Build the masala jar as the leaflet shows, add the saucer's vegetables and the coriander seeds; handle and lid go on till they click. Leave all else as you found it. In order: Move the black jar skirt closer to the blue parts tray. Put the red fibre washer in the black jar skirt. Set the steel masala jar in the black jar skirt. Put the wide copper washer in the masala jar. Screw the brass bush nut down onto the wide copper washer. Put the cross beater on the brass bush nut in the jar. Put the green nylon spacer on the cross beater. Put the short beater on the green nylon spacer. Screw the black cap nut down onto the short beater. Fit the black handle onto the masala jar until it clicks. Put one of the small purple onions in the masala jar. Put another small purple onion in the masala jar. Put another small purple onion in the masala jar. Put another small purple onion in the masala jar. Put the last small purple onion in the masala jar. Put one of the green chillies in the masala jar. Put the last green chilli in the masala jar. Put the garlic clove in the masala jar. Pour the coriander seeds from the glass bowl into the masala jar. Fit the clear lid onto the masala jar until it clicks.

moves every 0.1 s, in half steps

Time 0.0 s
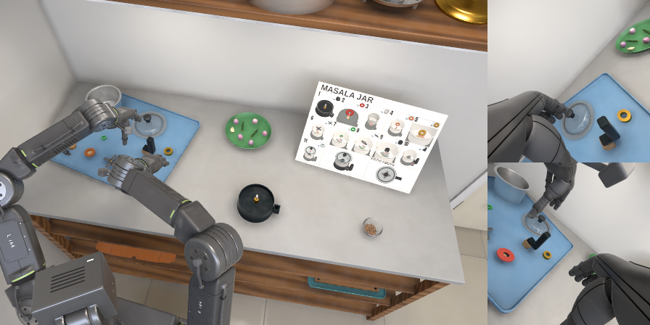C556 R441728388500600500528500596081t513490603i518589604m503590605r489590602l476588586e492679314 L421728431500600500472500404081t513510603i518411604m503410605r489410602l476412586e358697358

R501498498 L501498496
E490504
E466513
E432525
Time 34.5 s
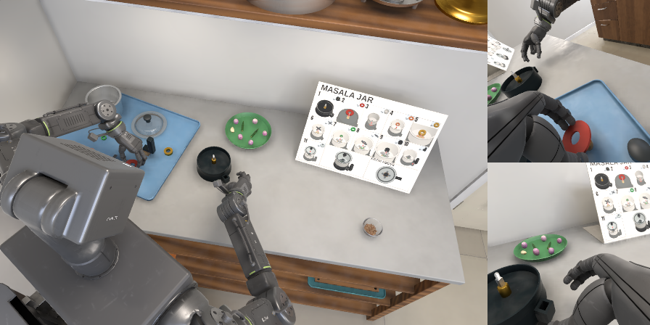C556 R502759403458571557581500559051t512508605i520571605m505571605r491534555l482533550e525724292 L415759421489597476404496527038t513485605i520436605m506434606r492466550l482467545e359687386

L572402498507500492500
L611428502512500488500t501488498r500499498l500499499
L638454503516498486500
L654474504518498483500
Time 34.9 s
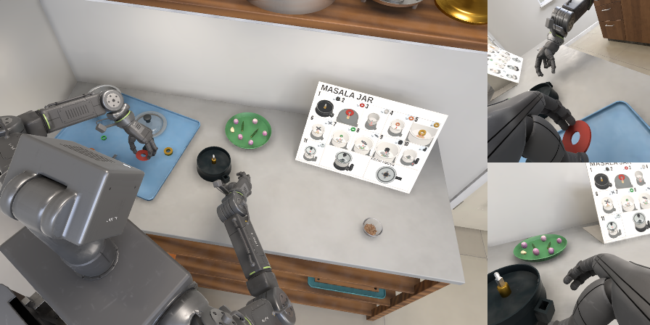C556 R502759403458571557581500559051t512508605i520571605m505571605r491534555l482533550e525724292 L430747422494598482404499527038t513485605i520436605m506434606r492466548l482465543e360686388

L663482505520498482500
L666486503522498481500
L667486505522498481500r500499500
L667486505522498481500
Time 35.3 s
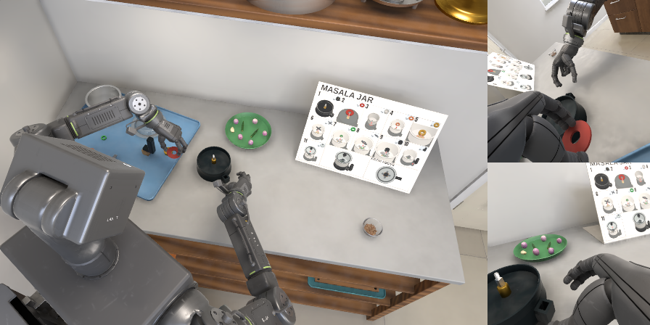C556 R502759403459571557581500559051t512508605i520571605m505571605r491534555l482533550e525724292 L456744423503600492404505527036t513484604i519439605m506433606r492465547l482465543e374697392

L665488504520498482500
L647490503518500483500
L622490501516500486500
L579492499511500491500
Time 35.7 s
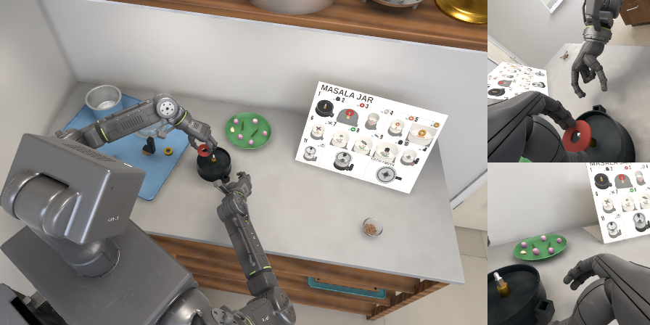C556 R502759403458571557581500559051t512508605i520571605m505571605r491534555l482533550e524724292 L480743425511599502404510527036t514484604i519439605m506433606r492465548l482465543e390704394

L543496498
hold
hold
hold
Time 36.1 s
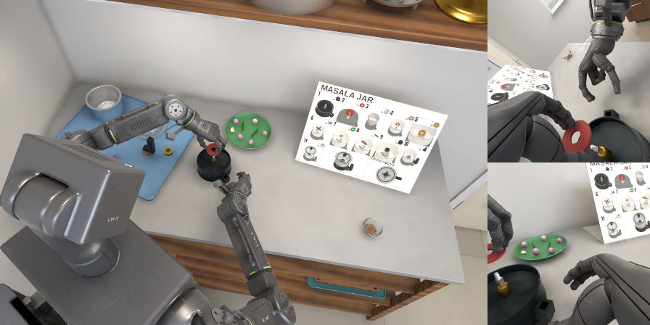C556 R502759403458571557581500559051t512508605i520571605m505571605r491534555l482533550e524724292 L485742425514599505405512527036t514484604i519439605m506433606r492465548l482465543e394705395

L501498497502500499500
hold
hold
L497510499489500496500
L495524503480500494500
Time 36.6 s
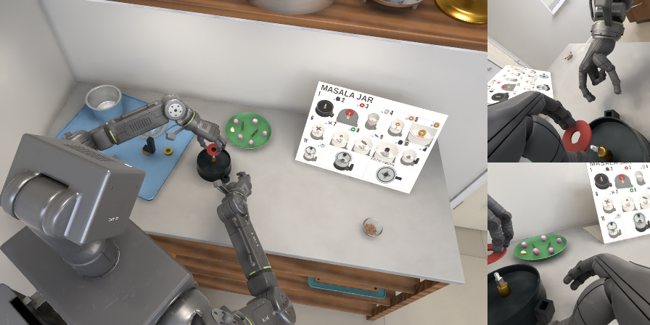C556 R502759403458571557581500559051t512508605i520571605m505571605r491534555l482533550e524724292 L485743425514599504405513527036t514484604i519439605m506433606r492465548l482465543e394706394

L495550504480500494500
L498572501
L499578498
L500572496
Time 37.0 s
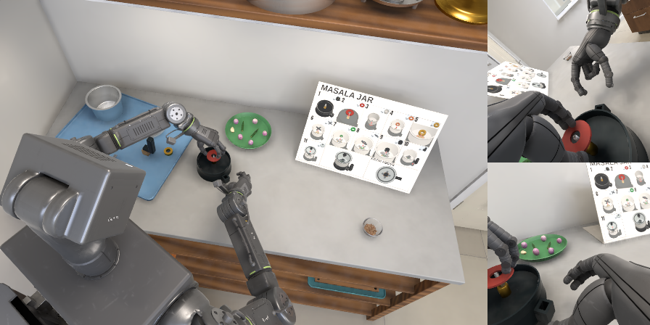C556 R502759403458571557581500559051t512508605i520571605m505571605r491534555l482533550e524724292 L485752426517598495405518526036t514484604i519439605m506433606r492465548l482465543e397709392

L499556498
L499544498
L499528498
hold
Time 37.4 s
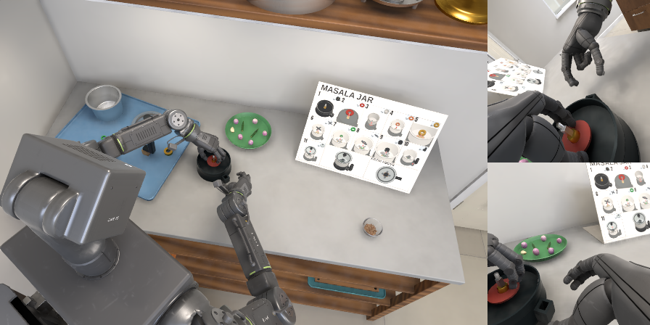C556 R502759403458571557581500559051t512508605i520571605m505571605r491534555l482533550e524724292 L485761426517598495405518526036t514484604i519439605m506433606r492465548l482465543e399711390

hold
hold
hold
Lt500490499i500501500m499511497r499499499
hold
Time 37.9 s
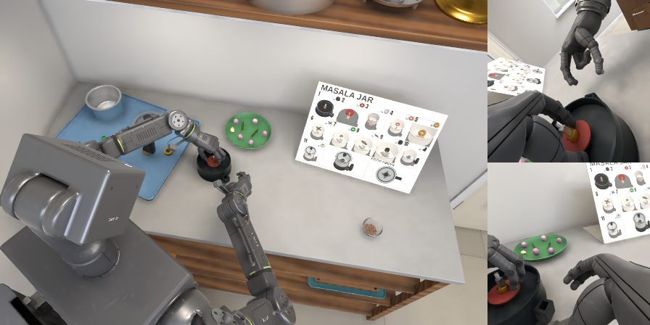C556 R502759403458571557581500559051t512508605i520571605m505571605r491534555l482533550e524724292 L485761426517598495405517526035t514484605i519440605m505433606r492464547l482465543e399712390

hold
hold
R491512509t500503500i500497500m500497500 Lt500493499m500508498
R483526521t500505500i500495500m500495500 L499496498t500498500m500503500
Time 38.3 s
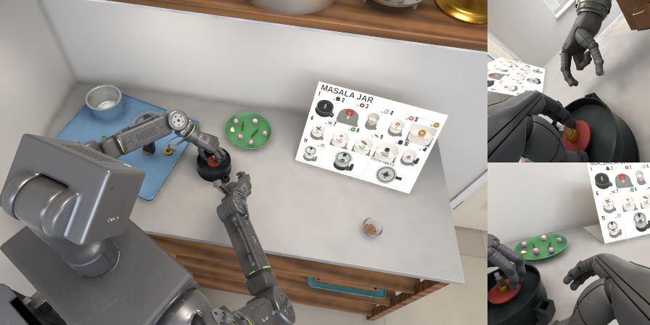C556 R501760404458571557581500559048t513509605i520569605m505570605r491534555l482533550e524724293 L485761426517598495405517526035t513484605i519440605m505433606r491464547l482465543e399712390

R476536529m500495500 L499476498t500501500i500499500m500499500
R477536531t500504500i500495500m500495500 L499450498t500502500i500498500m500499500
R479530525t500504500i500495500m500495500 L501414497t500502500i500497500m500498500e482468524
R483522516t500504500i500495500m500495500 L496386500500498500500t500504500i500495500m500497500r500500501l500500501
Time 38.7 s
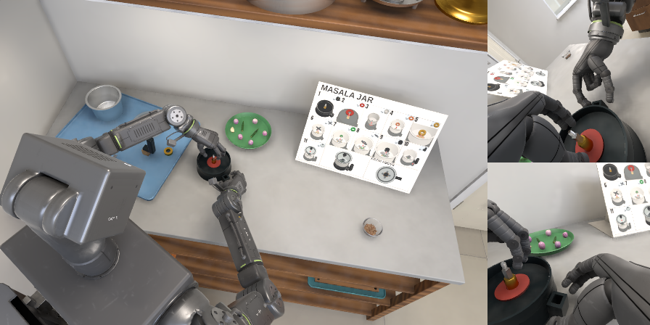C556 R498766409458571557581500559037t513514605i520563606m505563605r491534555l482533550e518725297 L485753426517598495405517526039t514486605i519438605m505431607r491464547l482465543e397710392

R491514509t500504500i500494500m500495500 L466382513499488498500t500509500i500490500m500492499r500501504
Rt500504500i500494500m500495500 L429396528500476496500t499510500i501489500r500501503l500502504
Rt500504500i500494500m500495500 L392434543502464495500m501496499r500502505l500501503
Rt500505500i500494500m500495500 L367468555503454492500r500500503l501502503
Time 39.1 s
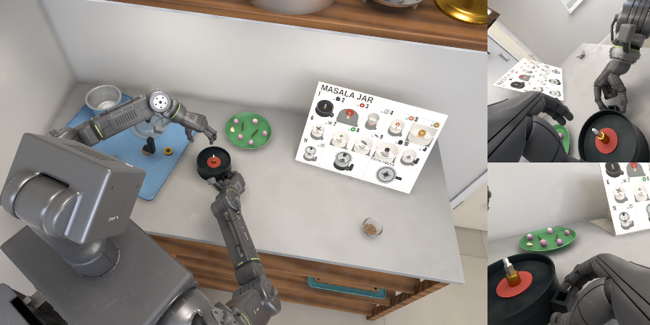C556 R497767410458571557581500559026t513519605i520556606m505557605r491534555l482533550e516725299 L474738431519598499403519513057t513495605i520427605m505424606r491466551l481466546e386703394

Rt500505500i500494500m500495500 L353492563505450491500i500498500r500499503l501501503
Rt500505500i500499500m500495500 L347502566505446491500m500501500r500500502
Rt500505500m500494500 L347506566505446491500r500500502
Rt500501500i500498500m500499500 L347506566505446491500l500500501
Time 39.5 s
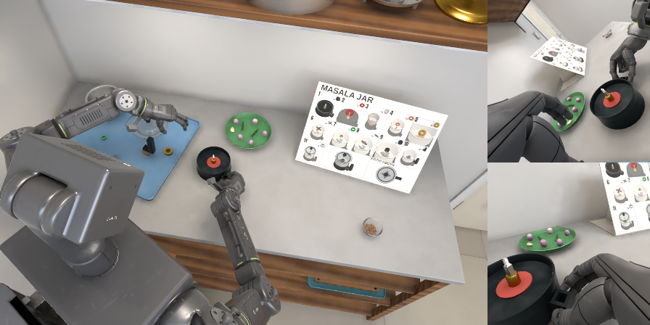C556 R497767410458571557581500559019t513522605i520554606m505554606r491534555l482533550e516725299 L453738441523597506404524488059t512496605i520425605m505425605r491465554l482468549e366695387

Rt500507498i499494499m500496498 L348506567505446491500r500500501l500500501
Rt501514495i499490497m500493496r500500498l501500498 L348506567507446492500r500501501
Rt502519493i498489496m499491495 L346508568506446493500
Rt502518494r500500498 L346508566506446493500
